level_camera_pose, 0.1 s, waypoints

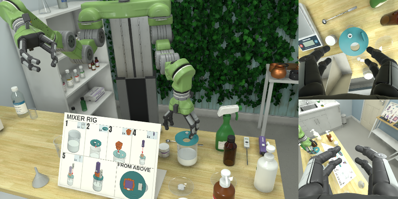R -356 251 772, 54 57 -62, -76 0 -66, 35, tips 18 -26 147, 18 25 147, -18 26 147, -18 -26 147. L 86 592 839, -2 100 3, 81 3 -59, 91, tips 18 53 146, 18 -54 146, -18 -55 147, -18 54 146. Base. Camera 769, -3 47 88, 100 7 0
R411563443554557438424500434035t500500500i500500500m500500500r500500500 L521648460498600503581503441091t500500500i500500500m500500500r500500500 B500500500

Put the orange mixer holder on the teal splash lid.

R411563443553557438424500435035 L501645461484598510591518462070t500493500i500516500m500516500r500483500
